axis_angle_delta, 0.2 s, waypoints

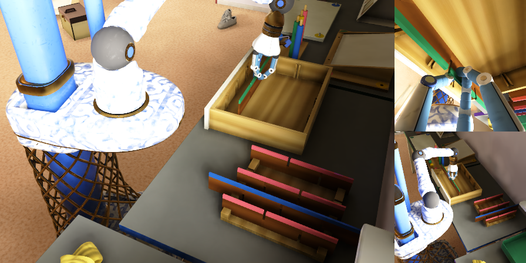R 417 279 120, -18 -14 -97, 29 -95 9, 14, tips 0 -13 146, 13 -9 144, 15 6 136. Base. Camera 492 -811 791, -19 74 -65, 97 25 0

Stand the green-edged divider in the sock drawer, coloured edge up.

position: 0.0 0.0 -0.5; rotation: 0.88 -0.31 -0.36 0.1; gripper: 3.2; thumb: 0.1 2.9 -2.0; index: -3.9 -0.6 -2.9; middle: 0.9 -1.9 -1.6
base: 0.0 0.0 0.0
